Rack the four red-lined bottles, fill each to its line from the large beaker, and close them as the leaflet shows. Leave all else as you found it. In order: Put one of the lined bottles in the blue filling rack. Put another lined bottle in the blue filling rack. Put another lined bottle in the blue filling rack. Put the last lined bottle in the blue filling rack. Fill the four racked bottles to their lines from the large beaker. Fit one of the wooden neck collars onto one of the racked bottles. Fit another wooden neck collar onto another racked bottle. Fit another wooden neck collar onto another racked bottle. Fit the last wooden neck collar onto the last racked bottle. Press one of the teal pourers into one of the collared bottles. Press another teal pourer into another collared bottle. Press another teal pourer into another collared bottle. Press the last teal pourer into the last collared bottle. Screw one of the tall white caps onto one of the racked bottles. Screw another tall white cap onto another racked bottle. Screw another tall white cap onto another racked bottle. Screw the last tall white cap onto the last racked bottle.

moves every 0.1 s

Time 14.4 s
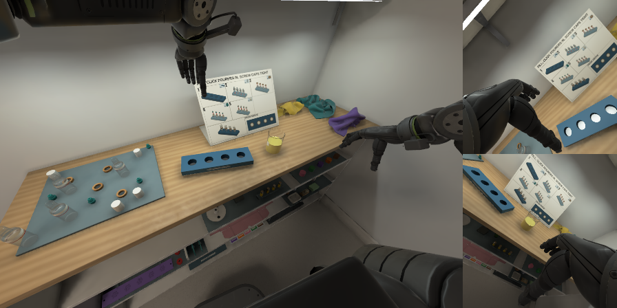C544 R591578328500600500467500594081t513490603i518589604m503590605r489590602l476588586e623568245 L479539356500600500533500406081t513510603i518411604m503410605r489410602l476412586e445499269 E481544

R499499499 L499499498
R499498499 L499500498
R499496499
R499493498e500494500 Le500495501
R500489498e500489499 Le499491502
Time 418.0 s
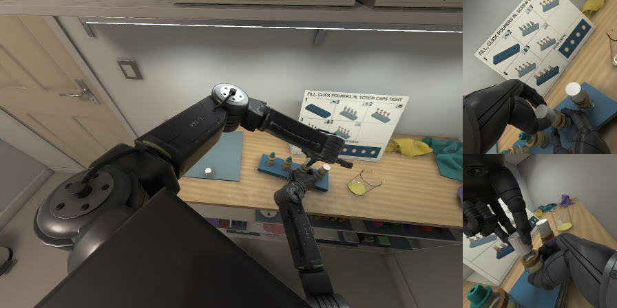C553 R578642336514545588599500484029t512518604i519559605m505559605r492536547l482535543e554623227 L578626338500600500461500408019t512479604i519448606m506447606r491464547l482465543e497560332 E536552

L498500500
L499500501
hold
L500500500
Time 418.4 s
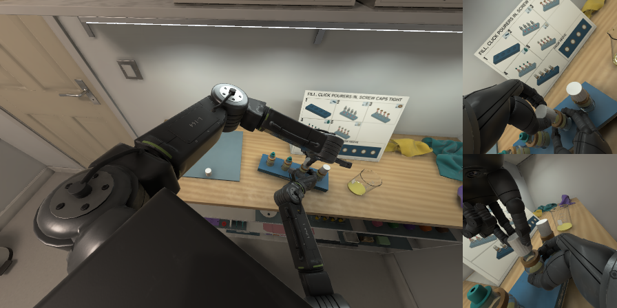C553 R578642336514545588599500484029t512518604i519559605m505559605r492536547l482535543e554623227 L578626339500600500461500408019t512479604i519448606m506447606r491464547l482465543e497560332 E536552

hold
hold
L500500499
hold
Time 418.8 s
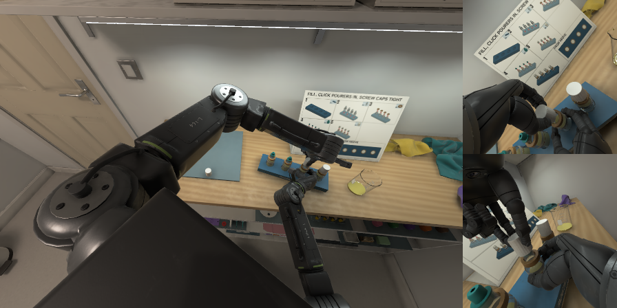C553 R578642336514545588599500484029t512518604i519559605m505559605r492536547l482535543e554623227 L578626339500600500461500408019t512479604i519448606m506447606r491464547l482465543e497560332 E536552

hold
L500501499
L500502499
L500504499
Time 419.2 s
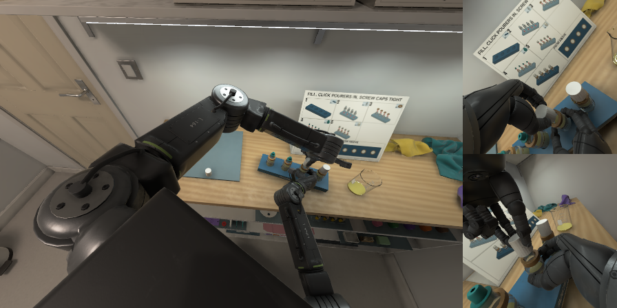C553 R578642336514545588599500484029t512518604i519559605m505559605r492536547l482535543e554623227 L578626339500600500461500408019t512479604i519448606m506447606r491464547l482465543e497560332 E536552

L500506499
hold
L499503499
L499501499
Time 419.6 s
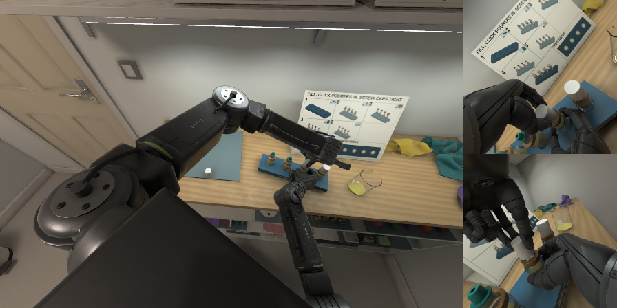C553 R578642336514545588599500484029t512518604i519559605m505559605r492536547l482535543e554623227 L578628338500600500461500408019t512479604i519448606m506448605r491464547l482465543e497561331 E536552

L499501499
hold
hold
L499501499500503501500t505472489i498515494m499513494
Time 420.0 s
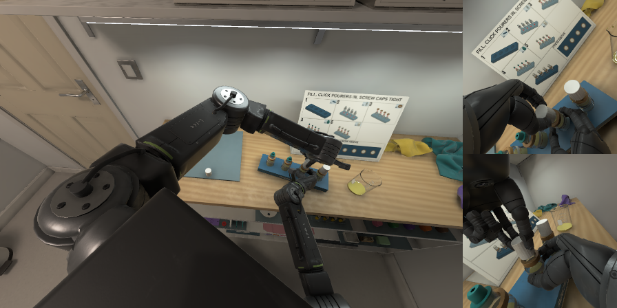C553 R578642337514545588599500484029t512518604i519559605m505559605r492536547l482535543e554623227 L578628339500600500461500408019t513479604i519448606m506448605r491464547l482465543e497561331 E536552

L499501499500509501500
L499501499500527500500t504473490i498514495m499512494
L500501499500547500500t503474491m499511495e473493514
L499501499499562500500t502475491
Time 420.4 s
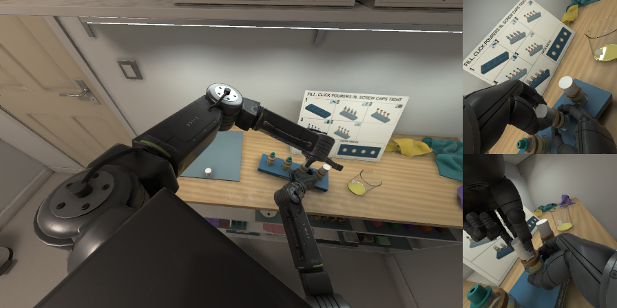C553 R578642337514545588599500484029t512518604i519559605m505559605r492536547l482535543e554623227 L578628339500600500443500418019t514479605i520447606m505448605r491464547l482465543e493560334 E536552

L499501499499570500500m500510495
L499501499499568499500t501475491
L499501500500564498500
L500500501500561498500
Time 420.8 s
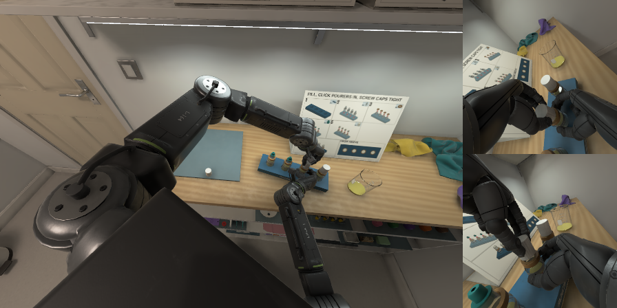C553 R578642337514545588599500484029t512518604i519559605m505559605r492536547l482535543e554623227 L578628338497600500401497483019t514479604i520447606m504447605r491464547l482465543e486557337 E536552

L500500502500560498500t500476492m500510496
L500500501500561498500
L500500500499566498500
L500501499498567498500
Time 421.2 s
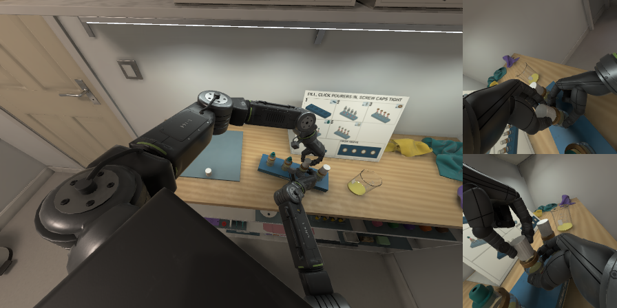C553 R578642337514545588599500484029t512518604i520559605m505559605r492536547l482535543e554623227 L578628339497600502411497546019t514479604i520447606m504447605r491464547l482465543e488565335 E536552

L500501498498552497500
L500501497498532498500
hold
Lt499477492i498515495
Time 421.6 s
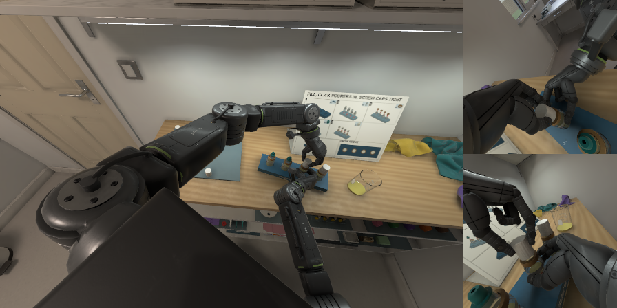C553 R578642337514545588599500484029t512518605i520559605m505559605r492536547l482535543e554623227 L578628339500600500433500574019t514478604i520446606m504447605r491464547l482465543e498570329 E536552

hold
hold
L500499499500500500500
hold
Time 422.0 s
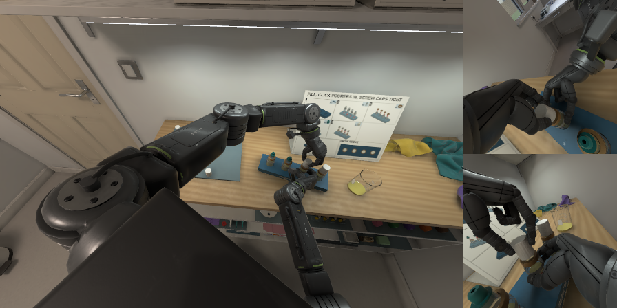C553 R578642337514545588599500484029t512518605i520559605m505559605r492536547l482535543e554623227 L578628338500600500434500575019t513478604i520447606m504447605r491464547l482465543e499570329 E536552

hold
hold
hold
hold
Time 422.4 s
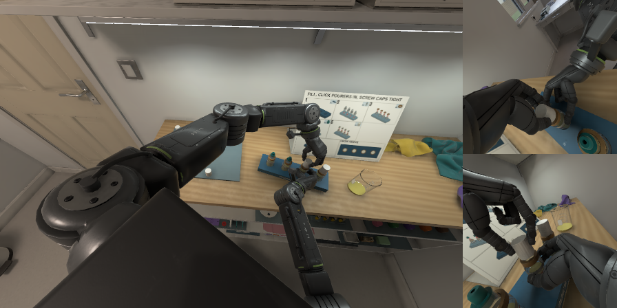C553 R578642337514545588599500484029t512518605i519559605m505559605r492536547l482535543e554623227 L578628338500600500433500575019t513478604i520447606m504447605r491464547l482465543e499570328 E536552

L499499499
hold
Lt500478493
L499500499500497500500t500489497i499507498m500505498
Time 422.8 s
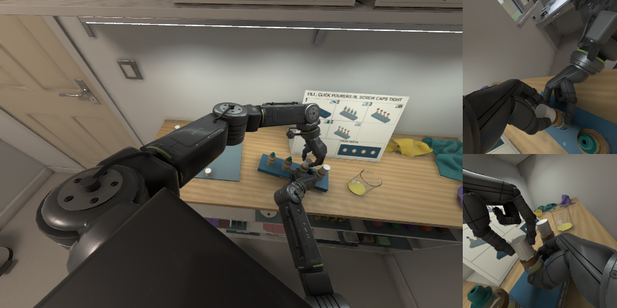C553 R578642337514545588599500484029t512518605i519559605m505559605r492536547l482535543e554623227 L578628338500600500433500575019t512478604i520447606m504447605r491464547l482465543e499570329 E536552

L499500500500492500500t501500500i500499500m500501500
L499501500501478500500t500501500m500499500
L499501500501461500500t500501500i500498500m500499500
L499500500501447500500t500502500i499498500m500498500e460485522
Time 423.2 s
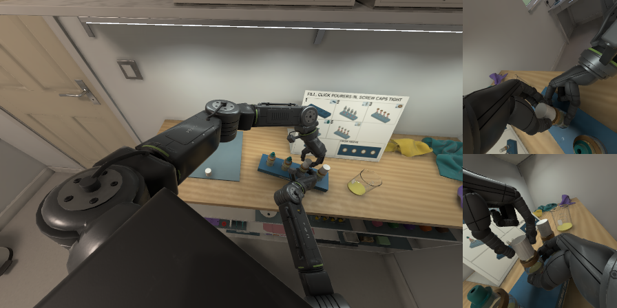C553 R578642337514545588599500484029t512518604i519559605m505559605r492536547l482535543e554623227 L578629339499600501417498556023t513480604i521443606m505445606r491464547l482465543e493570331 E536552

L498499499500441499500t500503500i499498500m500497500
L499499497499440498500t500505500i499493499m500493500r500501503l500500502
L499499495499441498500t500502500m500495499l500502504e490477508
L499499495499441498500i500496499r501502504l501503504
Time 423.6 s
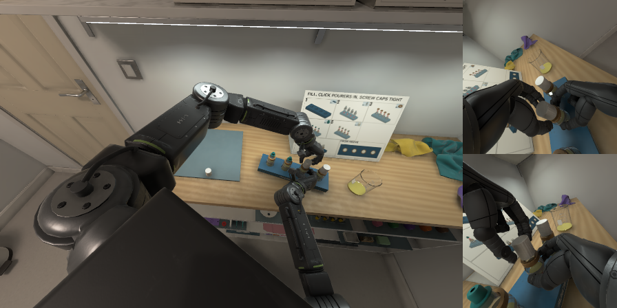C553 R578642336514545588599500484029t512518604i519559605m505559605r492536547l482535543e554623227 L578629339498600501400498504033t513484604i520437606m505439605r491465550l481465545e485561337 E536552

L500499496499438498500i500500499m501499500r500501505l501502504
L501498498500435498500i500502500l500500502
L502498499501432498500l500500502e526508489
L502497500502433498500r500500502e534506485
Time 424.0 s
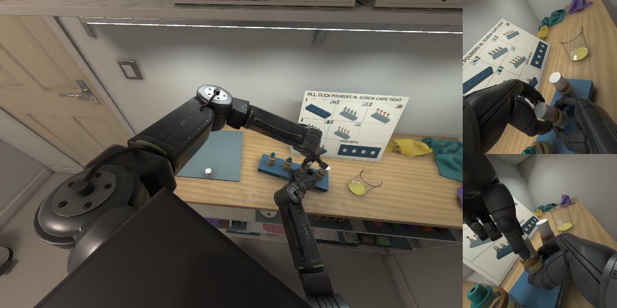C553 R578642336514545588599500484029t512518604i519559605m505559605r492536547l482535543e554623227 L578629338499600498424498435033t513483604i520438605m505438605r491466554l482467549e487562336 E536552

L502497499502444499500
L501497498502459500500l500500501
L500499497501476500500
hold
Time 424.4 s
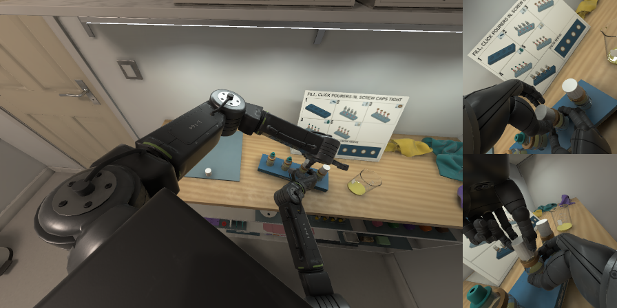C553 R578642336514545588599500484029t512518604i519559605m505559605r492536547l482535543e554623227 L578628338500600499458500409033t513483604i520438605m506438605r492466556l482467550e495563332 E536552

hold
hold
hold
L500499499
